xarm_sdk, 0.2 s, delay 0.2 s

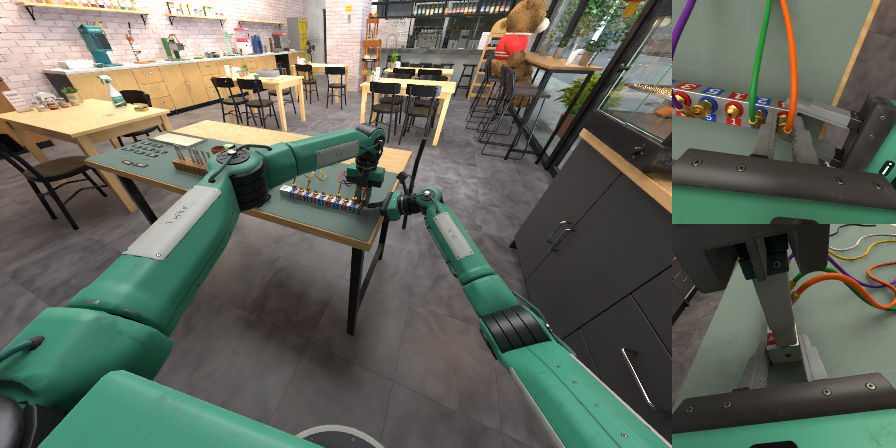R 768 89 20, 12 92 -38, 99 -13 0, 35. L 775 100 48, 0 0 -100, -11 -99 0, 18. Camera 139 23 474, 74 20 -64, 26 -97 0
right.set_servo_cartesian([768.3, 89.3, 20.3, -179.4, -67.6, 82.0])
right.set_gripper_position(269)
left.set_servo_cartesian([775.0, 100.3, 48.4, -179.8, 0.3, -6.3])
left.set_gripper_position(138)

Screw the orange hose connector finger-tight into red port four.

right.set_servo_cartesian([768.1, 89.0, 21.0, -179.2, -67.6, 82.1])
right.set_gripper_position(189)
left.set_servo_cartesian([775.0, 100.1, 49.2, -179.5, -0.1, 32.0])
left.set_gripper_position(76)
